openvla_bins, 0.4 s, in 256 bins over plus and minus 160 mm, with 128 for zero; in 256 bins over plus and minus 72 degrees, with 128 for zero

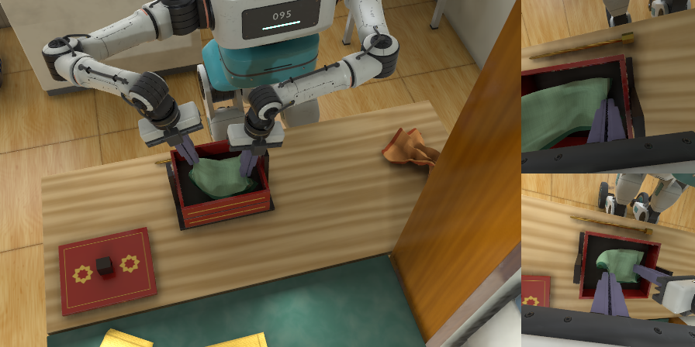R -162 -38 1280, 22 48 85, 94 -33 -6, 2. L -39 -7 1383, -19 58 79, 95 -10 30, 2. Base. Camera 1227, 1 -55 -84

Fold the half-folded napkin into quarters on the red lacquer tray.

128 128 128 128 128 128 0 128 128 128 128 128 128 30 128 128 128
